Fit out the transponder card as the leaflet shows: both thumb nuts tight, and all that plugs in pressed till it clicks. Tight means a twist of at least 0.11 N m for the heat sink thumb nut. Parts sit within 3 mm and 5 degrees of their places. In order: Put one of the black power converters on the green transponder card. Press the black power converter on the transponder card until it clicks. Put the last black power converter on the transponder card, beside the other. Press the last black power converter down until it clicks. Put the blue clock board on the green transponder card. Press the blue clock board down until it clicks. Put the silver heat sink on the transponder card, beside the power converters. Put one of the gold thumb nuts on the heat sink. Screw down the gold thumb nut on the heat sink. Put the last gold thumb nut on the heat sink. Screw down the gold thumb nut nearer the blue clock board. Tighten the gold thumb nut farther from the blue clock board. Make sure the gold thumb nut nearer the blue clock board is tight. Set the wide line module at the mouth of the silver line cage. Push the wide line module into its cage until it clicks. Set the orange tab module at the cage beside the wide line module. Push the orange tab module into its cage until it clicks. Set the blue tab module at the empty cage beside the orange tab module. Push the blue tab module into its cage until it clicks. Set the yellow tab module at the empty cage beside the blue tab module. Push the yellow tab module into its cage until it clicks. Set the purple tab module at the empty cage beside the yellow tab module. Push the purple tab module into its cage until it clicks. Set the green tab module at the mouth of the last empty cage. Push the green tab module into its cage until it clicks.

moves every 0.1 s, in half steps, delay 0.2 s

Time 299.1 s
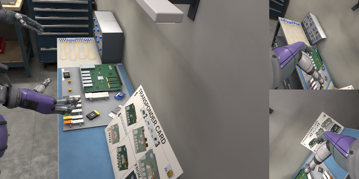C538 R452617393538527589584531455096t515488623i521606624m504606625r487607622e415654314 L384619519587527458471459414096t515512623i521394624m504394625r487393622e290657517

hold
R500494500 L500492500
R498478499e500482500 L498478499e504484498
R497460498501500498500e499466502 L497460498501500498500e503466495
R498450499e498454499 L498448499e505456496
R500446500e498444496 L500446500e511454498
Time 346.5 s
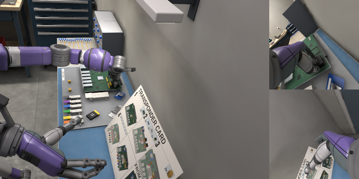C538 R485600330572527564557530423096t515488623i521606624m504606625r487607622e416637275 L492691511496600499528500404019t515476624i516430625m506455563r489457556e426636482

hold
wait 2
L497500500501500496500
L494500498503502492500
L494498498502502494500
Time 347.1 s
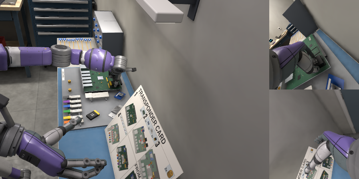C538 R485600330572527564557530423096t515488623i521606624m504606625r487607622e416637275 L492691511495600499528500404019t515476624i516430625m506455563r489457556e426636482

L497498498501500496500
L498498499500500497500
hold
hold
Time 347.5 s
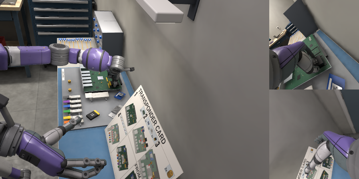C538 R485600330572527564557530423096t515488623i521606624m504606625r487607622e416637275 L491691511499600500527500404019t515476624i516430625m506455563r489457556e423637486

hold
hold
L506500502497500505500
L508502503494502508500
L506502502
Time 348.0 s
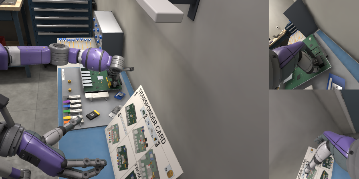C538 R485600330572527564557530423096t515488623i521606624m504606625r487607622e416637275 L491691511499600499527500404019t515476624i516430625m506455563r489457556e424637485

L502504501
L500506500
L500508500
hold
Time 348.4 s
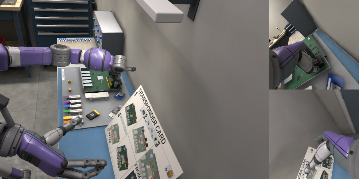C538 R485600330572527564557530423096t515488623i521606624m504606625r487607622e416637275 L492692511496600497526498404019t515476624i516430625m506455563r489457556e425637483

hold
hold
hold
hold
L500498500
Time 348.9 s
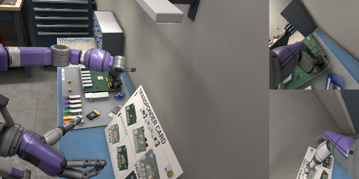C538 R485600330572527564557530423096t515488623i521606624m504606625r487607622e416637275 L492692511496600497526499404019t516477624i516430625m506455563r489457556e425637483

L500494500
L500492500
L500492500
L500494500
hold
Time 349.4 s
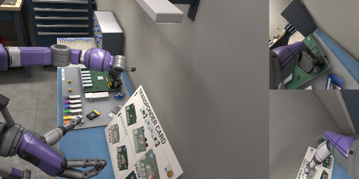C538 R485600330572527564557530423096t515488623i521606624m504606625r487607622e416637275 L492691511496600497526498404019t516476624i516430625m506455563r489457556e425636483

hold
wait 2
L498502499
L497504498501500496500
L496506499503500492500
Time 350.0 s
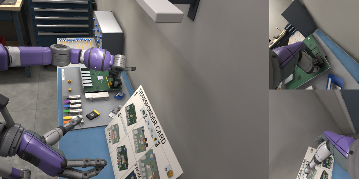C538 R485600330572527564557530423096t515488623i521606624m504606625r487607622e416637275 L492691511496600497526498404019t516476624i516430625m506455563r489457556e425636483

L496506499503502492500e482502522
L496506499503502492500
L497504498502500494500
L497502498
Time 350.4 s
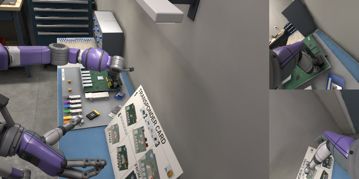C538 R485600330572527564557530423096t515488623i521606624m504606625r487607622e416637275 L491692511502600500525499403019t516476624i516430625m506455563r489457556e422637488

L498502499
hold
hold
hold
L500500500500498500500
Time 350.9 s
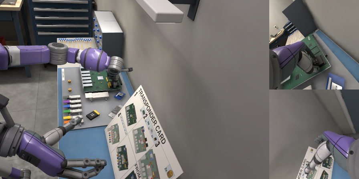C538 R485600330572527564557530423096t515488623i521606624m504606625r487607622e416637275 L491692511503600500526499403019t516476624i516430625m506455563r489457556e421638488

L502500501500496503500
L504500501499496504500
L504500501
L504502501500498503500
hold
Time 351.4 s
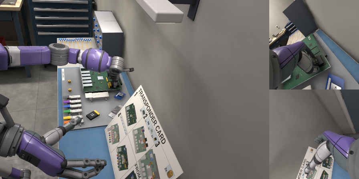C538 R485600330572527564557530423096t515488623i521606624m504606625r487607622e416637275 L492692511501600500528500404019t516477624i516430625m506455563r489457556e423637486

L502504501500500500500
hold
L500506500
hold
hold
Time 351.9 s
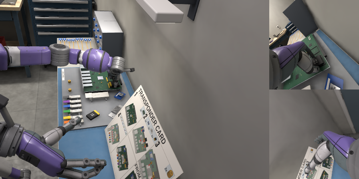C538 R485600330572527564557530423096t515488623i521606624m504606625r487607622e416637275 L492692511500600500528500404019t515476624i516430625m506455563r489457556e424637485

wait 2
Lt501492498i501509498
Lt500501500i500501500
Li500499500
L500504500t500501500i500498500
Lt500501500i500498500
Lt500502500i500497500
Lt500505500i500495500m500501504r500502504
Lt500504500i500495500m500500506r500501505
Li500495500m500500506r501501505
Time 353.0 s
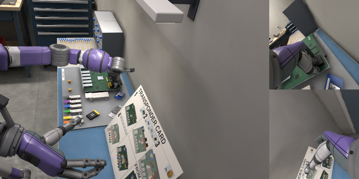C538 R485600330572527564557530423096t515488623i521606624m504606625r487607622e416637275 L492692511500600500528500404025t515480624i515426625m506455564r489457557e424637485

Lm500500506r501501505
L499500502t500501500m500501505r500501505
L500496500m500501504r500501504
L500490500
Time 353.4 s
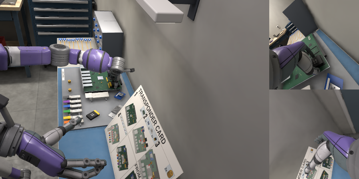C538 R485600330572527564557530423096t515488623i521606624m504606625r487607622e416637275 L492692511500600500528500404029t515483624i515422625m506456572r490459564e424637485

L500480500t500497500i500502500
L500478500t500490499i500509499m500500499r500500499
L503482500t500498500i500501500m500500501r500501500
L500490500t500503500i500499500r500500501
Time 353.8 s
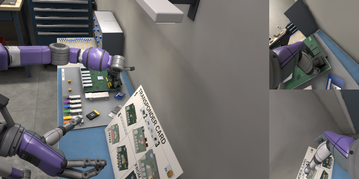C538 R485600330572527564557530423096t515488623i521606624m504606625r487607622e416637275 L492689511500600500528500404025t515480624i515424625m506457574r490460566e423636486

L500494500m500500501r500500501
hold
hold
hold
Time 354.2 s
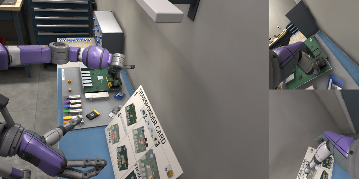C538 R485600330572527564557530423096t515488623i521606624m504606625r487607622e416637275 L492687511500600500528500404028t515483624i515424625m506457575r490460566e424635486

hold
Lt500494500i500504500
Lt500489500i500510500
Lt500488500i500511500
L501502498t500490500i500510500
Lt500499500i500501500
Lt501494498i501506498m500500498r500500498
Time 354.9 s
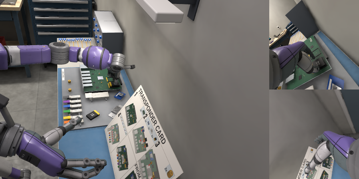C538 R485600330572527564557530423096t515488623i521606624m504606625r487607622e416637275 L492688511500600500528500404012t515472624i515433625m506457574r490460566e424635486

L500502500t500498500i500503500m500499500r500500499
L500504500i500502501m499500500r500500501
L500508500t499500501i499500501m500500501r500500501
L500514500t500499500i500501500
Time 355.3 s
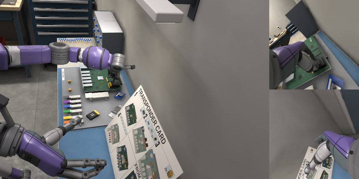C538 R485600330572527564557530423096t515488623i521606624m504606625r487607622e416637275 L492688511500600500528500404005t516467624i516438625m506456574r490460565e424635485

L500520500t501491498i501509498m500500498r500500498
L500528500t501485495i502515495m500500497r500500497
L499536502t501484495i502516495m500500497r500500497
L501540498t501488496m500500497r500500497
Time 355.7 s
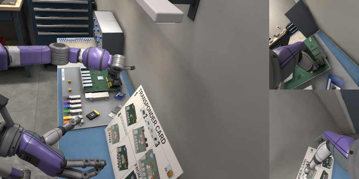C538 R484600330572526564557530423096t515488623i521606624m504606625r487607622e416637275 L492689511501600501528500404003t515465624i516439625m506456573r490460565e424636485

L503542492m500500497r500500497
L505542489m500500497r500500497
L505544489m500500497r500500497
L505542489m500500497r500499497
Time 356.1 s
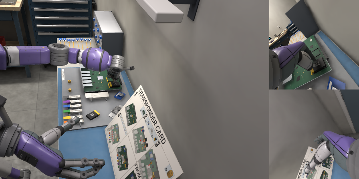C538 R484600330572526564557530424096t515488623i521606624m504606625r487607622e416637275 L491690512501600502529502404000t516456621i517446623m506456569r490460561e424637485

L505528489m500500497r500499497
L505512489m500500497
L504500491t499511504i499494503m500500508r500501508
L503490492i499494503
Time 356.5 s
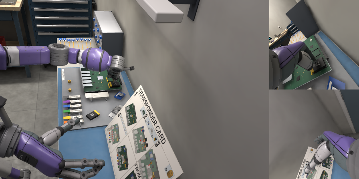C538 R484600330572527564557530423096t515488623i521606624m504606625r487607622e416637275 L492690512501600502529502404000t516456621i516445623m506456566r490459557e424637485

L501488496t499510503i499493502r500500507
L499490502i500497501
L499496502t500501500i500500499r500500501
Li500501499
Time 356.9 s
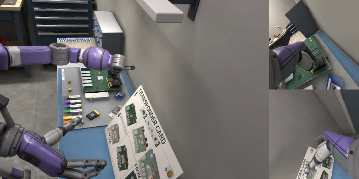C538 R485600330572526564557530423096t515488623i521606624m504606625r487607622e416637274 L492688510500600500528500404004t515466625i515438626m506456574r490460566e424636485

Li500501499
R500500500 L500500500t500502500i500499500
L500490497500512500500t500507500i499493500
L497476493500526500500t500513500i499487500
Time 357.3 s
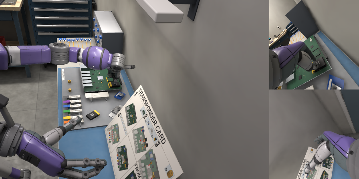C538 R485600330572527564557530423096t515488623i521606624m504606625r487607622e416637274 L492687511500600500528500404004t515467625i516439625m506456574r490460566e424636486

L492468477500544500500t500515500i499484500
L484468457500560500500i500489500
L479474443500568500500t500506500
L476486437499568502500e445494547
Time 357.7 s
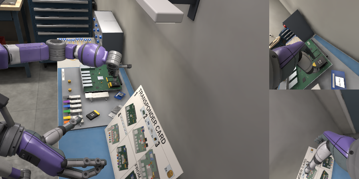C538 R485600330572526564557530424096t515488623i521606624m504606625r487607622e416637275 L490681506500600501497501400027t515482625i515424625m506456574r490460566e415634495

L477494432499570502500e447492541
L477498432499572502500
L477500435497570500500
L477502435497568500500
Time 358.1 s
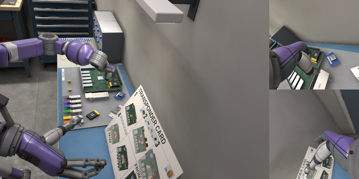C538 R485600330572526564557530424096t515488623i521606624m504606625r487607622e416637274 L485679491500600501447501415030t515484625i515422625m506456574r490460566e404633504

L476500434500570500500
L477502435499570502500e464494519
L479502433497570500500e468492517
L477500435497568500500e474494513
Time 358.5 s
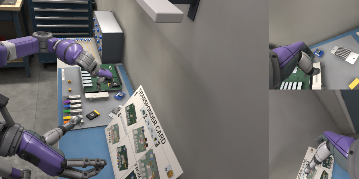C538 R485600330572527564557530424096t515488623i521606624m504606625r487607622e416637275 L480679477500600501411500454030t515484625i515422625m506456574r490460566e395633509

L477500435499568502500e479496509
L477502435500570500500e483498507
L477506435498570499500e490500503
L479512436499570502500
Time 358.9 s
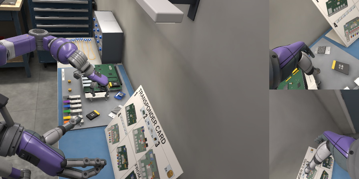C538 R485599330572526564557530423096t515488623i521606624m504606625r487607622e416636275 L475679463500600501400500503030t515484625i515422625m506456574r490460566e391632511

L482518446499562502500
L485526452499556502500
L490528469498546499500
L493528483498536499500
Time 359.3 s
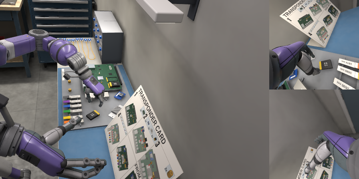C538 R485600330572527564557530423096t515488623i521606624m504606625r487607622e416637275 L470683451500600500413500549030t515484625i515422625m506456574r490460566e392634510

L496524492500526500500
L501518496500518500500
L501510498500510500500
hold
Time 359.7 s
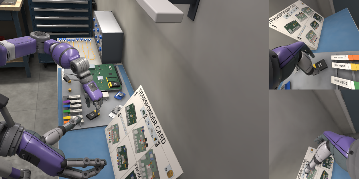C538 R485600330572527564557530423096t515488623i521606624m504606625r487607622e416637275 L470688448501600500425500566030t515484625i515422625m506456574r490460566e393636509

hold
hold
hold
L499512502
L498524503500500503500
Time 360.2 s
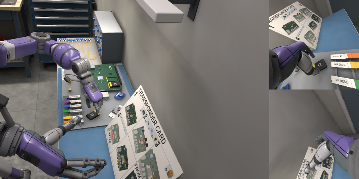C538 R485600330572527564557530423096t515488623i521606624m504606625r487607622e416637275 L470688448501600500426500568030t515484625i515422625m506456574r490460566e393636509

L499530502
L500528500
L498526499e501504498
L500520500
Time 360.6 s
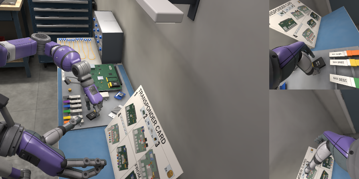C538 R485600330572527564557530423096t515488623i521606624m504606625r487607622e416637275 L469694448499600500426499568030t515484625i515422625m506456574r490460566e393639509

L500512500
L500508500
L500504500
hold
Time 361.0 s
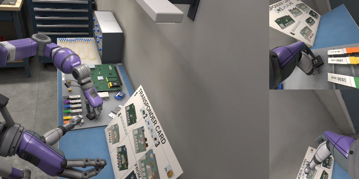C538 R485600330572527564557530423096t515488623i521606624m504606625r487607622e416637275 L469697448499600500426499568030t515484625i515422625m506456574r490460566e393639509

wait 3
Lt500493500i500505500
hold
Lt500493500
Lt500496500i500505500
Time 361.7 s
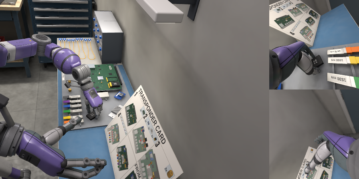C538 R485600330572527564557530423096t515488623i521606624m504606625r487607622e416637275 L469697448499600500426499568023t515479625i515426625m506456574r490460566e393639509

hold
Lt500499500i500501500
Lt501492498i501506499m500500499r500500499
Lt501486496i501512497m500500497r500500497
Lt501482495i502517496
Lt501484496m500500497r500500497
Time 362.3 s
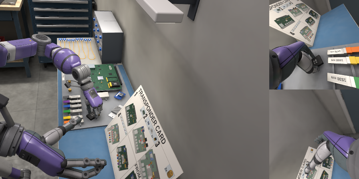C538 R485600330572527564557530423096t515488623i521606624m504606625r487607622e416637275 L469697448499600500426499568019t515476624i515428625m506456574r490460566e393639509

L500488500t501484496i502517496m500500497r500500497
L500468500m500500497
L500450503500490500500m500500497r500500497
L501438508500472500500
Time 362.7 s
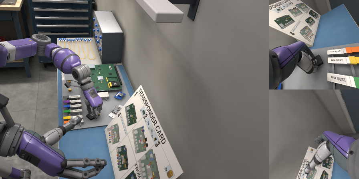C538 R485600330572527564557530423096t515488623i521606624m504606625r487607622e416637275 L469696448499600500426499568018t515475624i515429625m507456569r490460562e393638509

L505440521500458500500m500500497r500499497
L509452536500452500500
L511466550500448500500m500500497r500499498
L514480556500448500500e487484508
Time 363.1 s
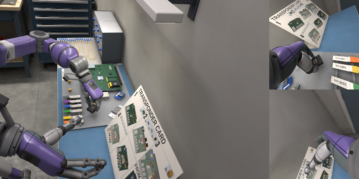C538 R485600330572527564557530423096t515488623i521606624m504606625r487607622e416637275 L470683451499600500413500549018t515475624i515429625m507456566r490459558e391634511

L514488559500448500500m500499498r500499498
L513494561500446500500
L515498562500446500500
L515500562500448500500
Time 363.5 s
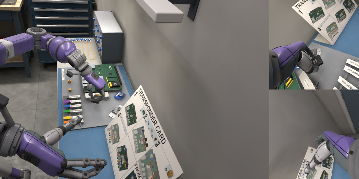C538 R485600330572527564557530423096t515488623i521606624m504606625r487607622e416637274 L473679464499600499401500511018t515475624i515429625m507455563r490458556e388631512

L513500561500446500500
L513500561502446501500
L515500562502446501500
L516500560500448500500e516496494
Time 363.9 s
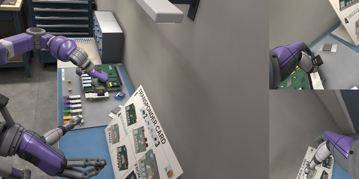C538 R485600330572527564557530423096t515488623i521606624m504606625r487607622e416637274 L476679478500600499404499471018t515475624i515429625m507455563r490458556e389632512

L515500562500446500500
L513500561500446500500
L514500559500448500500
L514500559502448501500
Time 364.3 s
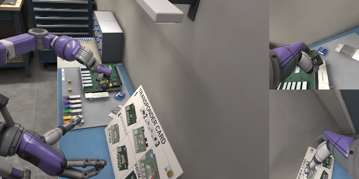C538 R485600330572527564557530423096t515488623i521606624m504606625r487607622e416637274 L479679491500600498424499435018t515475624i515429625m507455563r490458556e393632510

L513500561502448501500
L513500561502448501500
L514500559501448498500e536494481
L516500560501448498500
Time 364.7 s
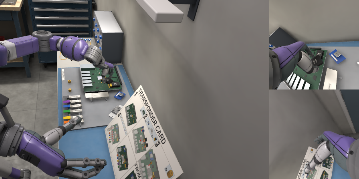C538 R485600330572527564557530423096t515488623i521606624m504606625r487607622e416637274 L482679504500600498455498411018t515475624i515429625m507455563r490458556e400633506

L514504559502448501500
L514510559502448501500
L512516553501452498500
L509524543501456498500
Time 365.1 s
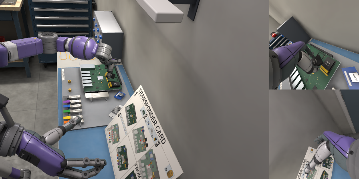C538 R485600330572527564557530423096t515488623i521606624m504606625r487607622e416637274 L486680518500600498493498400018t515475624i515429625m507455563r490458556e410632500

L506530529502466501500
L505532513502476501500
L502530504501486498500
L499526502501494498500
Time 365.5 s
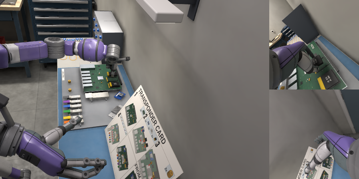C538 R485600330572527564557530423096t515488623i521606624m504606625r487607622e416636274 L488685526500600499523498403018t515475624i515429625m507455563r490458556e419634492

L499518502
hold
hold
hold
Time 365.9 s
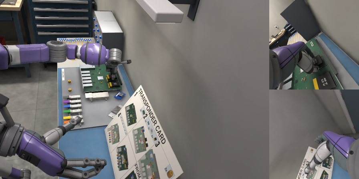C538 R485600330572527564557530423096t515488623i521606624m504606625r487607622e416637274 L488690526501600499528499404018t515475624i515429625m507455563r490458556e419636491

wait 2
L502500497
L505502496502502501500
L505502496
L502502497502500501500
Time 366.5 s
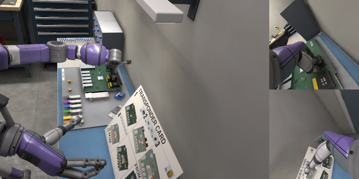C538 R485600330572527564557530423096t515488623i521606624m504606625r487607622e416637274 L488690526501600500527499404018t515475624i515429625m507455563r490458556e420636490

L501500498
hold
hold
hold
